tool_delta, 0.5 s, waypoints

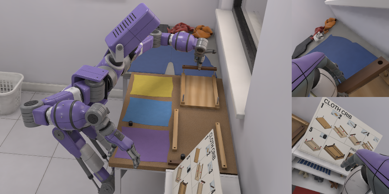R -53 1005 1136, 0 100 0, 94 0 -33, 96, tips 15 -12 123, 21 106 124, 4 106 125, -13 107 122. L 381 1113 2151, -1 100 0, -8 0 -100, 20, tips 15 -28 125, 24 -63 126, 7 -63 126, -10 -40 64. Base. Camera 1209, 2 53 85, 100 -3 0

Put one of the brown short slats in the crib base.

L500500505500500500485t500497500i500502500m500501500r500500499
